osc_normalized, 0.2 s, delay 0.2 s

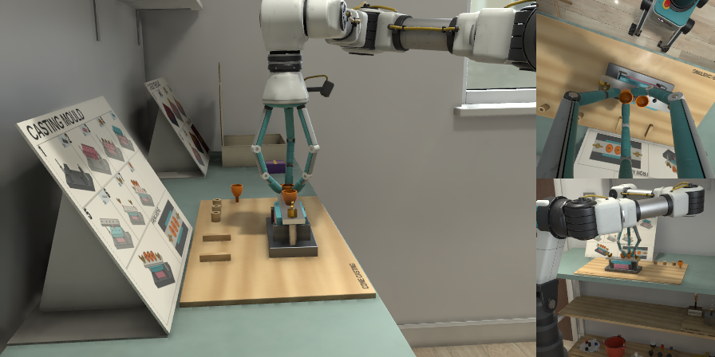R 509 -125 101, 0 1 -100, 10 100 1, 21, tips 0 -17 199, 15 9 199, -14 9 199. Base. Camera 473 851 334, 7 -97 -22, -100 -7 -2

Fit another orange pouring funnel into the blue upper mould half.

[0.002, 0.001, 0.007, 0.000, 0.000, 0.000, 0.93, 0.000, 0.000, 0.000, 0.001, -0.009, -0.001, -0.004, -0.002, 0.006, 0.000, 0.000, 0.000]
